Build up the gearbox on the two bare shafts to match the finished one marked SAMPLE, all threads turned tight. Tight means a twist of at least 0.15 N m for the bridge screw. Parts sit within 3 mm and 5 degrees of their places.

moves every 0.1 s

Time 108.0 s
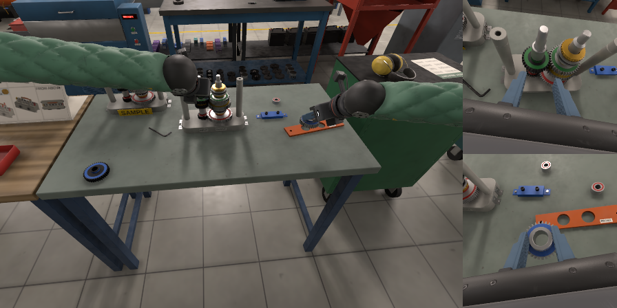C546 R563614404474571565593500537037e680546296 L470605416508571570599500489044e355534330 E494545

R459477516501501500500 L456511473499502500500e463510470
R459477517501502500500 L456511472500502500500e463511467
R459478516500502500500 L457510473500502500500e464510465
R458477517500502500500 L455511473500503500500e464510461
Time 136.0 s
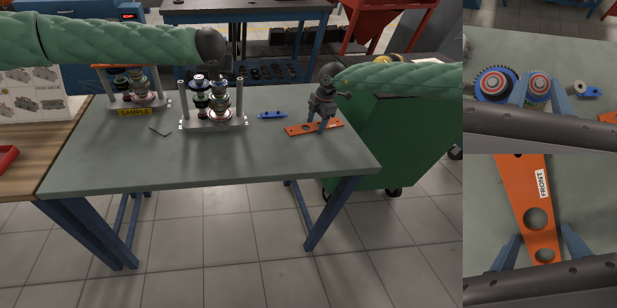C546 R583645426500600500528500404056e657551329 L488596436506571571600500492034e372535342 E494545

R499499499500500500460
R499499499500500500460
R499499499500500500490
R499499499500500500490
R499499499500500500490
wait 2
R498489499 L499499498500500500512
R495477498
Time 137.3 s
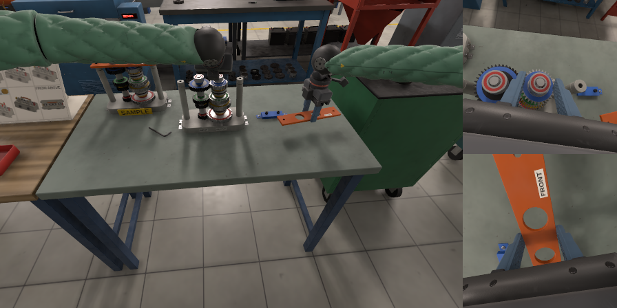C546 R571630425500600500526500403051e654545332 L488594435506571571600500492046e372534341 E494545

R455467496500502500500e474488523 L492490477500503500500
R453466496500503501500e473490523 L486500469500504500500
R453466496500503500500e471488523 L479513466500505500500
R453465496500502500500 L473523466500506500500
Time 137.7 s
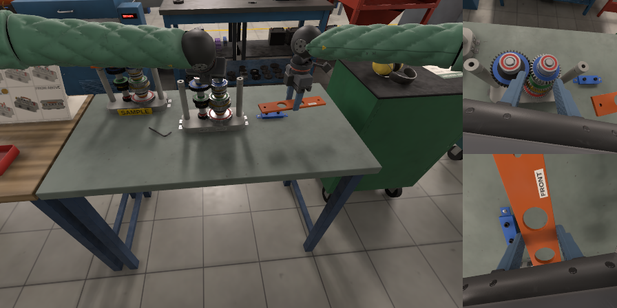C546 R552616424500600500522500402051e645538339 L483594424509570570599500487046e362533335 E494545

R453466497500502500500 L467530471499508500500e466520478
R454466497500503500500 L465532479500508500500e467519477
R454467497 L464533484500508500500e468522476
R454468497500502500500 L465533487500508500500e471521476
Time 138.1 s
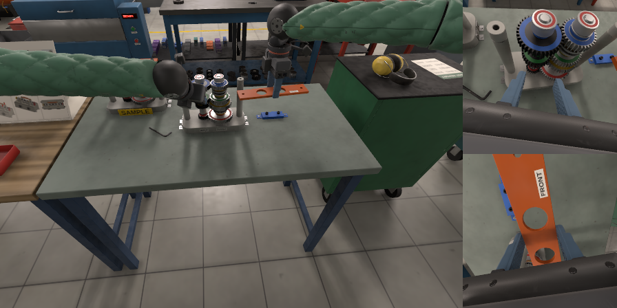C546 R533603423500600500519500402051e634531347 L469609414517571569597500475046e347542324 E494545

R452469499500503500500 L468528490500507500500
R450473501500503500500 L473523493500505500500
R448479505500502500500 L481516495500504500500
R447484509501502500500 L487511496
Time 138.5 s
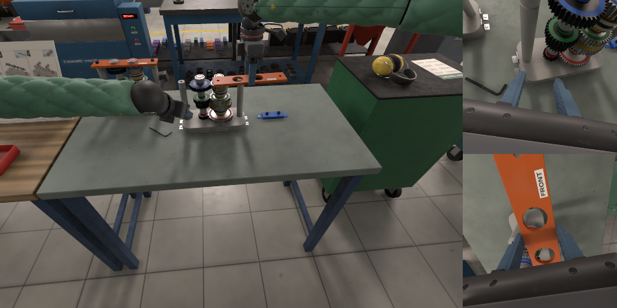C546 R512592424500600499515499401051e618526355 L457619411523571567594500467046e338547315 E494545

R448491513501503501500 L494504498500501500500
R450496515500503501500 L499500499
R457499515500502500500e448504518
R465501513
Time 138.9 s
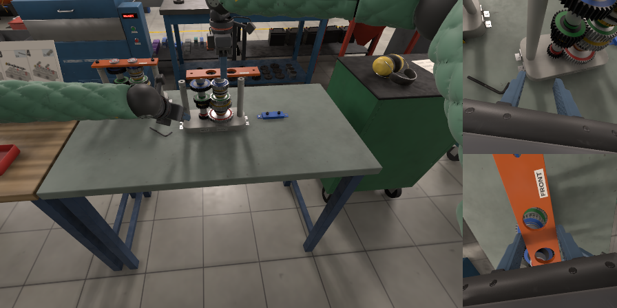C546 R490591430500600499511499401051e598525363 L456621411524571567594500466046e337548313 E494545

R475500510501501501500
R485500506501501501500
R493499502
R499498500
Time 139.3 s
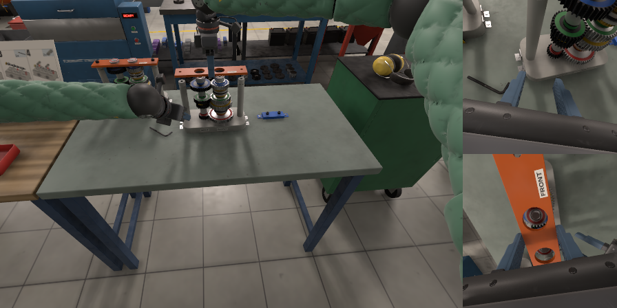C546 R482591434500600500510500400051e590525365 L456621411524571567594500466046e337548314 E494545

hold
hold
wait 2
R502498499 L502499499
R503498499 L503499500
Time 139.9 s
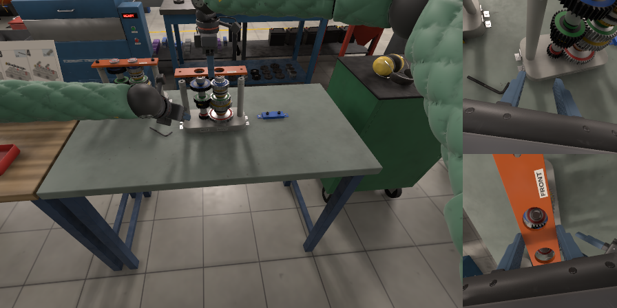C546 R482591434500600500510500400051e590525365 L456621411524571567594500466046e337548314 E494545

hold
hold
hold
R501500499496500499500
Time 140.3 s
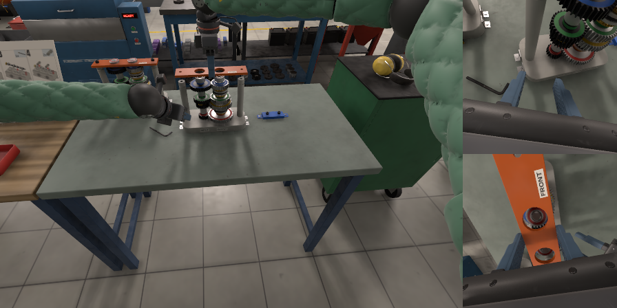C546 R482591434500600499510499400051e590526365 L456621411524571567594500466046e337548314 E494545

R500502500493500499500
R500504501492501499500
R501504500493500500500
R502503499496500500500
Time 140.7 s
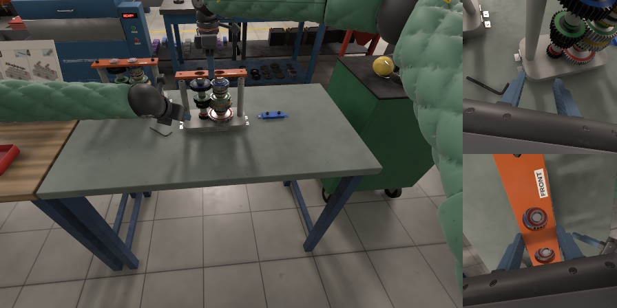C546 R482594434501599488509488401051e586529367 L456621411524571567594500466046e338548314 E494545

R502501499
R501500497
R501499496
R501500496
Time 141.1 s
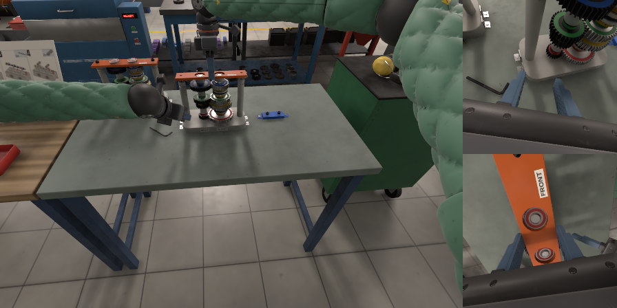C546 R482595434501599488509488401051e586529367 L456621411524571567594500466046e337548314 E494545

R502499496
R502499497503500500500
R501499497505500501500
R501498497505500501500
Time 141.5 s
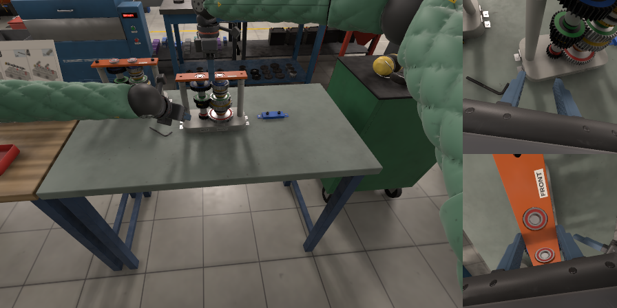C546 R482596433500600494509494401051e588529366 L457621411524571567594500466046e338548314 E494545

R501498498505500501500
R501499499504500500500
R501500499503500500500
R501500499502500500500
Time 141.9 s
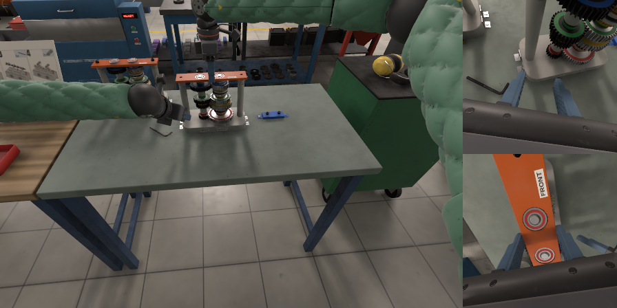C546 R482596433500600500509500400051e590528366 L456621411524571567594500466046e337548314 E494545

hold
hold
hold
R501499499
R501501499
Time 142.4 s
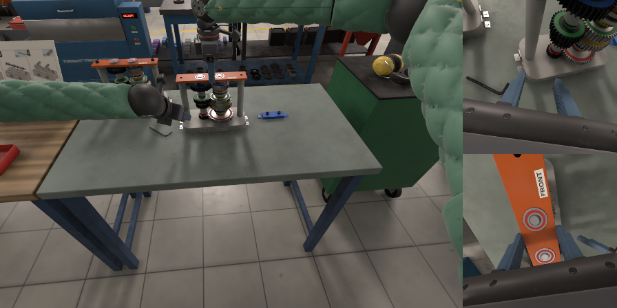C546 R482597433500600500509500400051e590528366 L456621411524571567594500466046e337548314 E494545

R501503499
R501502499
R501500499
hold
hold
R501500499500500500511
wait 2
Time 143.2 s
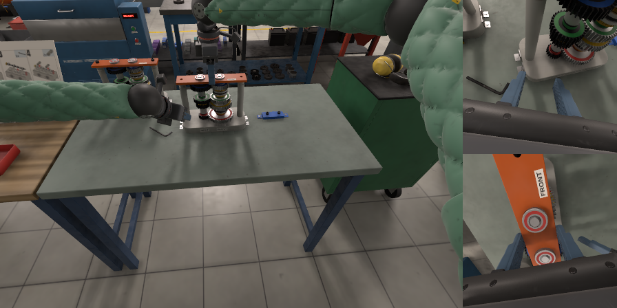C546 R482598434500600500509500400051e590529366 L456621411524571567594500466046e337548314 E494545

hold
hold
hold
hold
hold
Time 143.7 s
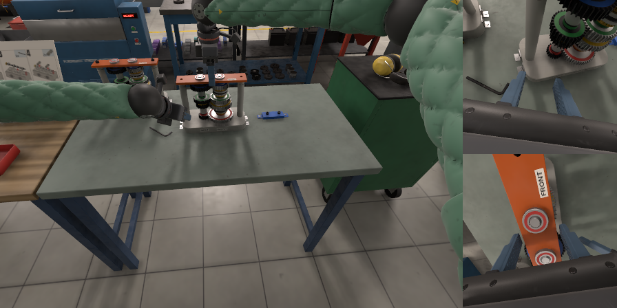C546 R482599434500600500509500400062e590529366 L456621411524571567594500466046e337548314 E494545

hold
R502497498
R503492498
R504483499
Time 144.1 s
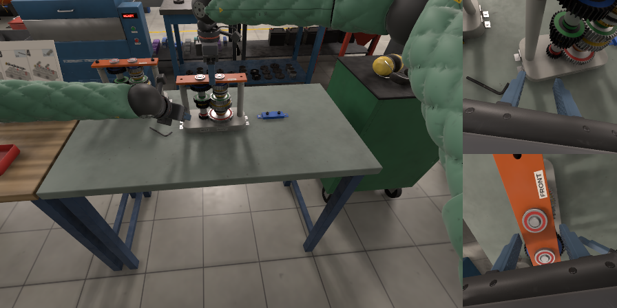C546 R483597433500600500510500400062e590529366 L456621411524571567594500466046e337548314 E494545

R510480499500492500500
R518485499500476500500
R525492499500465500500
R530496499500461500500
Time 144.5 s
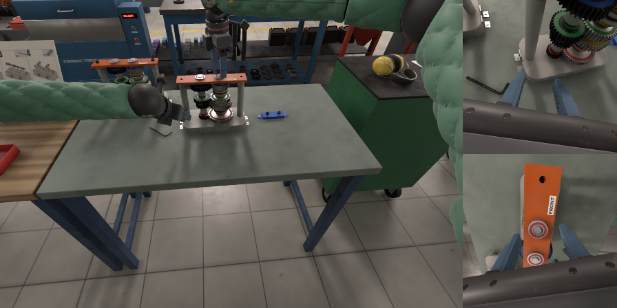C546 R491591434500600500546500411062e596527364 L457621411524571567594500466046e338548314 E494545

R531498499500461500500e518508496
R531497499500460500500
R530496498500461500500
R531498498500460500500
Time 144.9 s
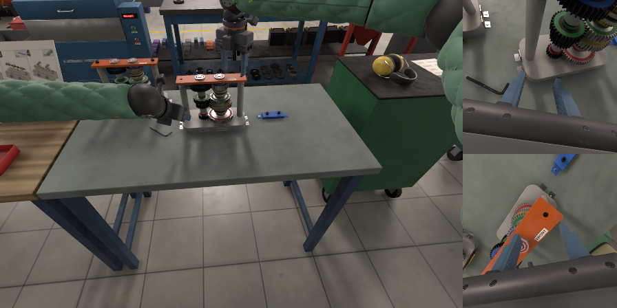C546 R503591433500600500588500452062e607529361 L456621411524571567594500466046e337548314 E494545

R531498499500460500500
R531499499500460500500
R531499499500460500500
R530500498500461500500e514508495
